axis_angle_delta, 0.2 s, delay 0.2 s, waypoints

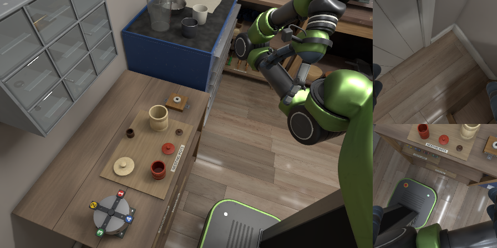R 232 -246 1174, 29 21 -93, 49 -87 -4, 126, tips 0 -75 146, 12 74 147, -12 74 147. L 492 645 714, 28 28 -92, 78 -63 4, 126, tips 0 75 145, 12 -74 147, -12 -74 147. Camera 323 274 1572, 17 -57 -81, -93 -37 6

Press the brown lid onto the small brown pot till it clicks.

right position: 0.0 0.0 4.6
left position: 0.0 0.0 4.6; rotation: 0.37 -0.91 0.16 0.1
